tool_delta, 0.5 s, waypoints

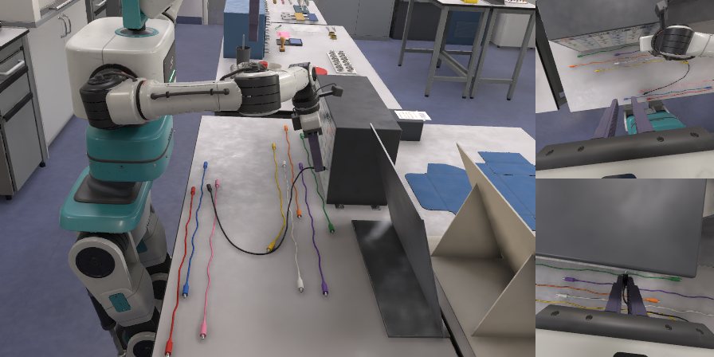R 173 635 1234, 27 96 1, 4 0 -100, 11. L -21 325 1370, 0 100 0, 3 0 -100, 30. Base. Camera 1593, 3 48 87, 100 -5 0

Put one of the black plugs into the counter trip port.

R514501503500501500489 L500500500500500500500 B500500500
